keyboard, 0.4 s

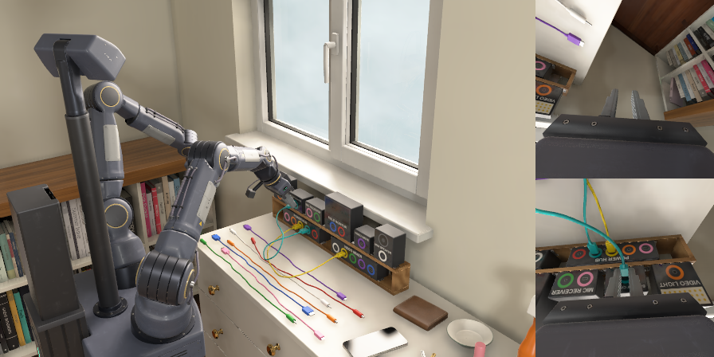R 46 810 1708, 46 84 29, -54 0 84, 13. L -226 772 1819, 25 84 49, -89 0 46, 24. Base. Camera 927, -2 39 92, 100 4 0

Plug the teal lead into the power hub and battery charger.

R> d9 r2 w6 l1 x13
